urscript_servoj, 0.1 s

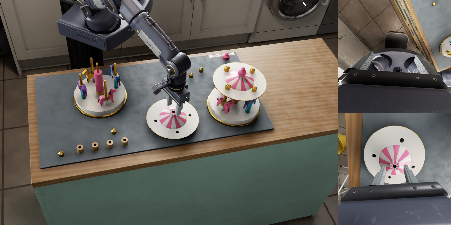R joints 23 46 -2 61 -18 65 101, 558 -453 86, 0 1 -100, -88 48 0, 47. L joints -54 9 -6 84 -13 102 46, 304 55 423, 0 0 -100, 0 -100 0, 110. Torso joints 583. Base. Camera 919 -1418 1276, -24 60 -76, 90 42 6
servoj([0.3957, 0.8093, -0.0350, 1.0669, -0.3181, 1.1405, 1.7642]) # right
rq_move(147) # right
servoj([-0.9395, 0.1553, -0.1128, 1.4656, -0.2222, 1.7787, 0.8079]) # left
rq_move(0) # left
set_torso([0.583])
set_base([0.000, 0.000, 0.0000])

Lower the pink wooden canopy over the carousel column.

servoj([0.3993, 0.8184, -0.0369, 1.0690, -0.3177, 1.1276, 1.7634]) # right
set_base([0.000, 0.000, 0.0002])
